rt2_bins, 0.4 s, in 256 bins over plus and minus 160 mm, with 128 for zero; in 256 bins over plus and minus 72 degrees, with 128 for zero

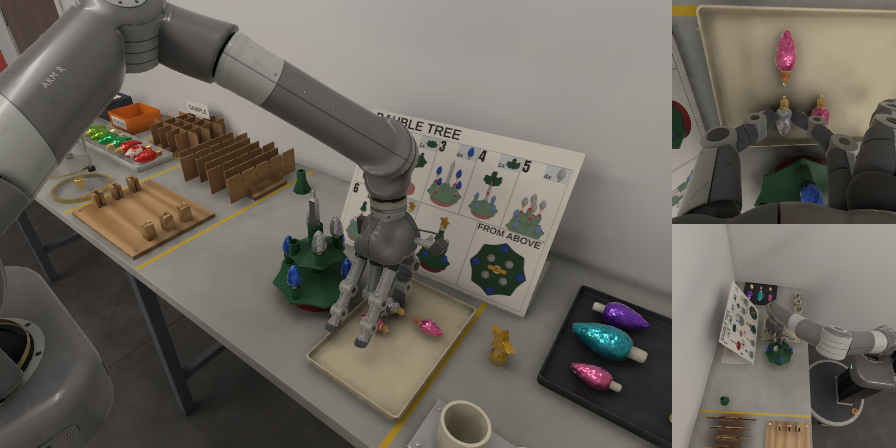R 592 -142 30, -5 -14 -99, -100 -1 5, 21, tips 0 -23 176, 30 121 160, 0 21 178, -30 123 158. Base. Camera 127 -452 571, 60 57 -56, 68 -73 -2

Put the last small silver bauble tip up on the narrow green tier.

0 128 128 147 127 128 129 246 128 129 128 128 122 133 128 128 128 128 122 133 128 128 128
